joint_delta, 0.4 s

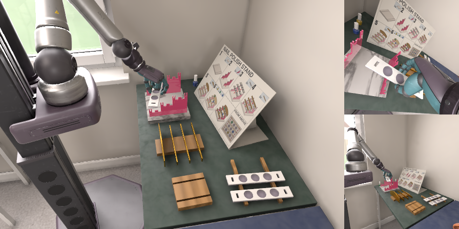R joints -76 47 -51 136 -5 -5 73, 395 88 933, 0 -1 -100, 89 -45 0, 35, tips 15 22 124, 23 72 125, 6 72 125, -10 43 56, -22 42 51. Torso joints 768. Base. Camera 157 -725 1544, 27 70 -67, 93 -38 -3

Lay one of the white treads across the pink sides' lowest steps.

R443628577421501446560485t501514497i499492498m500493498r500499500l501499501 B500500500
